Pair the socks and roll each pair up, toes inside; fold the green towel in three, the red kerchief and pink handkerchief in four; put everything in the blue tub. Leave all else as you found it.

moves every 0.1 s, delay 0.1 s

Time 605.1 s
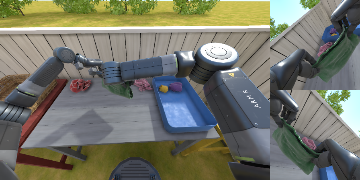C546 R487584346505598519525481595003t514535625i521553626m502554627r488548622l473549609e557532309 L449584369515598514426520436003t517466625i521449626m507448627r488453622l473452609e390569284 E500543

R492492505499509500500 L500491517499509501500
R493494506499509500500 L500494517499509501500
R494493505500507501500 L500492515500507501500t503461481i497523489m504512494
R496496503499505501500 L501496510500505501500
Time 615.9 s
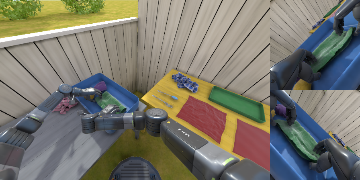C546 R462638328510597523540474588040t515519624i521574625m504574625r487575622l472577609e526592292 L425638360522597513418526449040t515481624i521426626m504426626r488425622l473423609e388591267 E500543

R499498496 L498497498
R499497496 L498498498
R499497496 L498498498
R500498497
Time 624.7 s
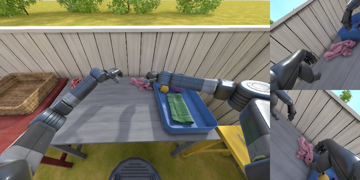C546 R527610378492595530474469592040t515519624i521574625m504574625r487575622l472577609e602557298 L469610389515593534462537415040t515481624i521426626m504426626r488425622l473423609e409590289 E500543

hold
hold
R498501503500498500500t500498500i500502500m500502500r500502500l500502500
R496504508500496500500
R494508512499494499500
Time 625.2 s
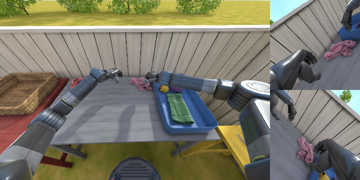C546 R526610379491595529473469591041t515519624i521575625m504574625r487575622l472577609e602557298 L469609389515593534462537415040t515481624i521426626m504426626r488425622l473423609e409590289 E500543

R492511515498492499500
R491512517499491500500
R491514516499491500500
R492515514498491499500
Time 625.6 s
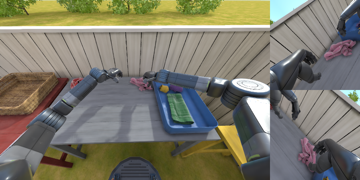C546 R523615385489596526463472588044t515517624i521576625m504576625r487577621l472579609e596557301 L469610389515593534462537415040t515481624i521426626m504426626r488425622l473423609e409590289 E500543

R493515514498490499500
R493516513499490499500e477496510
R494517512499490499500
R495517510500492500500
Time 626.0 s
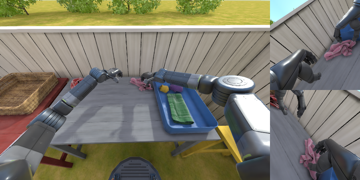C546 R520622391487597522451475583044t515517624i521576625m504576625r487577621l472579609e588557305 L469609389515593534462537415040t515481624i521426626m504426626r488425622l473423609e409590289 E500543

R495519509500494500500
R496521506
R495521505
R496522504
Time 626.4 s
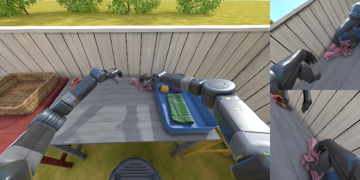C546 R518629395486597520443475579044t515517624i521576625m504576625r487577621l472579609e580563307 L469610389515593534462537415040t515481624i521426626m504426626r488425622l473423609e409590289 E500543

R497522504
R498518502500500500500
R499513500
R500506499
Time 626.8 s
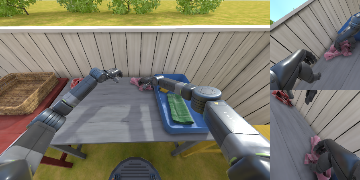C546 R516639398486597520443476579044t515517624i521576625m504576625r487577621l472579609e574572306 L469610389515593534462537415040t515481624i521426626m504426626r488425622l473423609e409590289 E500543

hold
hold
hold
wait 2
R500498498
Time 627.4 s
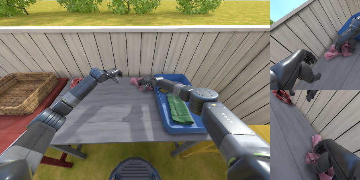C546 R516641398486597520443476579044t515517624i521576625m504576625r487577621l472579609e573574306 L469610389515593534462537415040t515481624i521426626m504426626r488425622l473423609e409590289 E500543

hold
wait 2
R501500498t500506500i500495500m500495500r500495500l501496500
R501502498
R500502499i500495500m500495500r500495500l500496500
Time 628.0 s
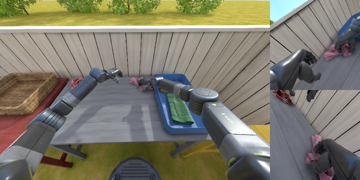C546 R516641398486597520443476579042t515518624i521575625m504575625r487576622l472578609e573574306 L469610389515593534462537415040t515481624i521426626m504426626r488425622l473423609e409590289 E500543

Rt500505500i500495500m500495500r500495500l500496500
R500500498t500504500i500495500m500495500r500495500l500496500
Rt500504500i500495500m500495500r500495500l500495500
R501500498t500504500i500495500m500495500r500495500l500496500
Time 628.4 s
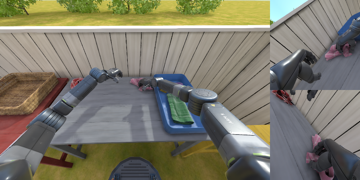C546 R516642398486597520443476579028t515525625i521568625m504568625r487569622l473573609e573575306 L469610389515593534462537415040t515481624i521426626m504426626r488425622l473423609e409590289 E500543

R500500499t500505500i500495500m500495500r500495500l500495500
R500501499i500495500m500495500r500495500l500495500
Rt499505500i500495500m500495500r500495500l500495500
R500501498t499504500i500495500m500495500r500495500l500494500
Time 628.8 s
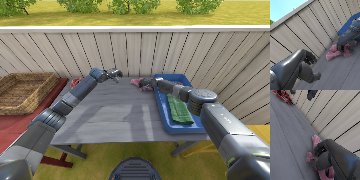C546 R516643398486597520443476579018t516530625i521562625m504562625r487563622l472567609e573575306 L469610389515593534462537415040t515481624i521426626m504426626r488425622l473423609e409590289 E500543

R500501499t499505500i500495500m500495500r500495500l500494500
R500501499t500505500i500495500m500495500r500495500l500494500
Rt500505500i500495500m500495500r500494500l500494500
Rt500505500i500494500m500494500r500494500l500494500
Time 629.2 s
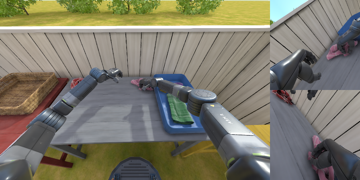C546 R516643398486597520443476579007t515535625i521557626m504556626r487557622l472560610e572576306 L469610389515593534462537415040t515481624i521426626m504426626r488425622l473423609e409590289 E500543

Rt500506500i500494500m500494500r500494500l500494500
Rt500506500i500494499m500493499r500494500l501494500
Rt500508499i500494498m500494499r501495499l501495500
Rt500507499i500497499m500497499
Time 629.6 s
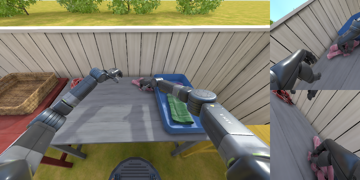C546 R516643398486597520443476579000t515537626i521551626m504552627r487550622l472552610e572576306 L469610389515593534462537415040t515481624i521426626m504426626r488425622l473423609e409590289 E500543

Rt501518493i499490496m500494496
Rt503531486i498483493m501491495r500499500
Rt505538479i497478489m501488493
hold
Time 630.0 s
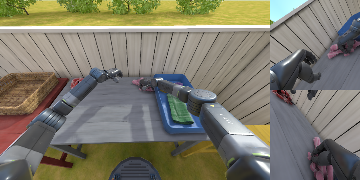C546 R516643398486597520443476579000t515541625i521551626m504550626r488547621l473549610e572576306 L469610389515593534462537415040t515481624i521426626m504426626r488425622l473423609e409590289 E500543

R501499497t505535481
R501496496
R500493495501501501500e507488502
R499487494502503501500e509479504
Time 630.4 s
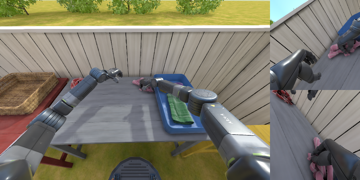C546 R516643397486597520443476579000t515543624i521551626m504550626r488547622l473549610e573575306 L469610389515593534462537415040t515481624i521426626m504426626r488425622l473423609e409590289 E500543

R499483492502503501500e511474504
R499482491502503502500e512477502
R499483490501503502500e513487500
R499483491501503502500
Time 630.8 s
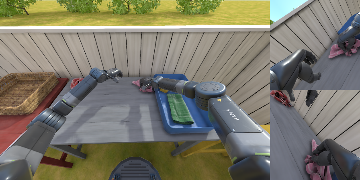C546 R516637395485596523446472580000t515543624i521551626m504550626r488547622l473549610e578565307 L469610389515593534462537415040t515481624i521426626m504426626r488425622l473423609e409590289 E500543

R499483491502503501500
R499486492502502501500
R499490494501502501500
hold
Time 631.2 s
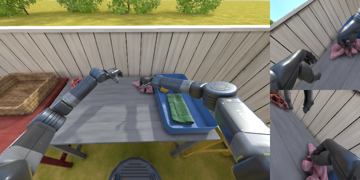C546 R515631392484595526450470581000t515543624i521551626m504550626r488547622l473549610e584565305 L469609389515593534462537415040t515481624i521426626m504426626r488425622l473423609e409590289 E500543

R500498499
hold
R500498499
hold
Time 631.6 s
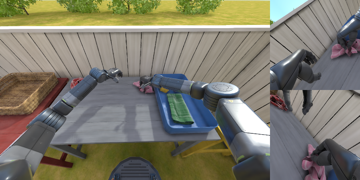C546 R515630392484595526451469582000t515543624i521551626m504550626r488547622l473549610e585565305 L469610389515593534462537415040t515481624i521426626m504426626r488425622l473423609e409590289 E500543

R500497498 L500499498
R499494495501501501500 L496499494501501500500
R497489491503501501500 L492499490502502499500
R494484486504502502500 L486499485503504498500
R493478484505503502500 L484499482503506498500
